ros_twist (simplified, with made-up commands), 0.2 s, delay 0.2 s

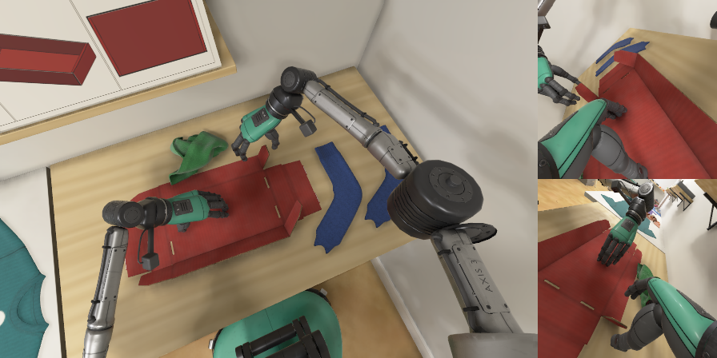R 614 -155 78, -5 0 -100, 5 100 0, 74, tips 15 3 125, 23 90 126, 6 94 125, -10 40 66, -21 39 60. L 505 48 15, 1 -3 -100, 1 100 -3, 96, tips 15 11 122, 21 -106 124, 4 -106 125, -13 -107 122, -28 -104 102. Base. Camera 300 -54 676, 35 -14 -93, -38 -93 0

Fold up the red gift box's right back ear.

right_twist: {linear: {x: -0.001, y: -0.001, z: -0.020}, angular: {x: -0.01, y: 0.07, z: 0.00}}
right_gripper: {position: 0.062}
right_thumb: {thumb_x: 0.000, thumb_y: 0.005, thumb_z: 0.000}
right_index: {index_x: 0.000, index_y: -0.013, index_z: 0.000}
right_middle: {middle_x: 0.005, middle_y: -0.015, middle_z: 0.000}
right_ring: {ring_x: 0.000, ring_y: 0.000, ring_z: 0.000}
right_little: {little_x: 0.000, little_y: 0.000, little_z: 0.000}
left_twist: {linear: {x: 0.000, y: 0.000, z: 0.000}, angular: {x: 0.00, y: 0.00, z: 0.00}}
left_gripper: {position: 0.087}
left_thumb: {thumb_x: 0.000, thumb_y: 0.000, thumb_z: 0.000}
left_index: {index_x: 0.000, index_y: 0.000, index_z: 0.000}
left_middle: {middle_x: 0.000, middle_y: 0.000, middle_z: 0.000}
left_ring: {ring_x: 0.000, ring_y: 0.000, ring_z: 0.000}
left_little: {little_x: 0.000, little_y: 0.000, little_z: 0.000}
cmd_vel: {linear: {x: 0.000, y: 0.000}, angular: {z: 0.00}}
